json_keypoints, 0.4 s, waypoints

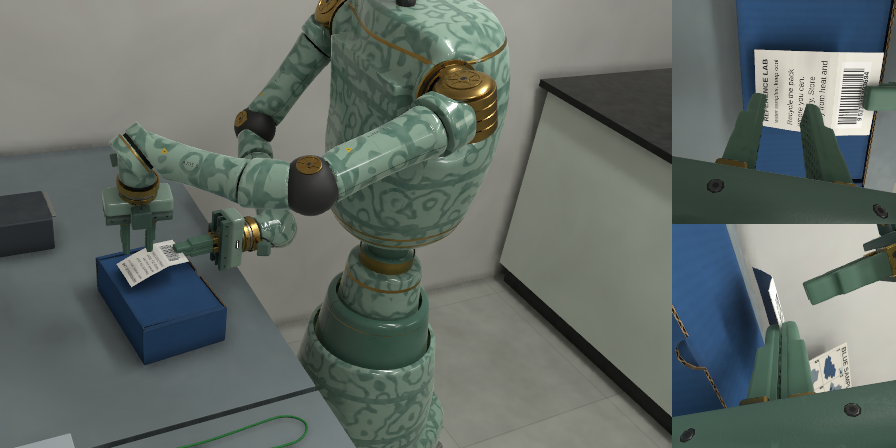R 490 53 122, 99 15 0, 0 1 100, 0. L 572 72 159, -2 -17 -98, -100 6 1, 28. Base. Camera 810 1218 945, -41 -75 -52, -90 41 12
{"right": {"points": [371.4, 34.9, 122.1, 490.0, 53.3, 112.3, 489.9, 53.5, 132.3]}, "left": {"points": [574.7, 92.8, 277.5, 548.0, 73.3, 159.6, 596.4, 70.3, 159.1]}, "base": [0.0, 0.0, 0.000]}

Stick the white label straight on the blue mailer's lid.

{"right": {"points": [370.6, 33.8, 120.7, 488.9, 52.4, 107.6, 489.4, 52.5, 128.0]}, "left": {"points": [573.3, 91.7, 274.6, 547.2, 71.5, 156.7, 595.6, 70.0, 156.3]}, "base": [0.3, 0.1, 0.000]}
